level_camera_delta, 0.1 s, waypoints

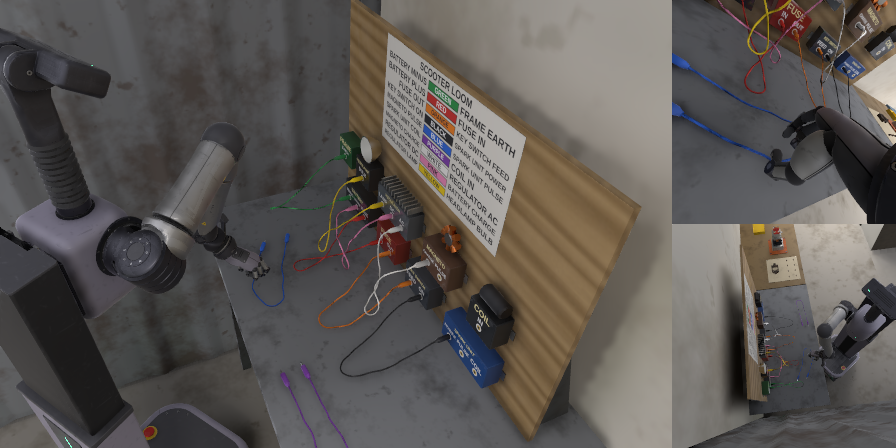R -223 1028 1009, 6 98 19, 96 0 -29, 12, tips 14 22 91, 14 57 91, 5 37 62, -8 34 56. Base. Camera 1062, 0 65 76, 100 0 0

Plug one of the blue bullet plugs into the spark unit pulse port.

R540460580529483488501t499499499i499500500m500500499r500500499 B500500500
